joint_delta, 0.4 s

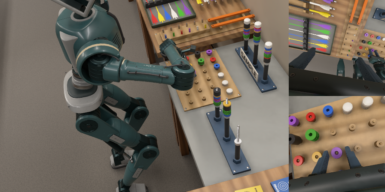R joints 80 25 -106 113 -136 77 99, 442 -51 816, 47 1 -88, 0 -100 -1, 44. L joints 136 38 -123 69 -57 102 -156, 507 303 1176, 0 0 -100, 0 -100 0, 110. Torso joints 362. Base. Camera 139 -1327 2049, 3 70 -72, 97 -20 -16

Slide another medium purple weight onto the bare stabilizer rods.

R499500500499499499500473
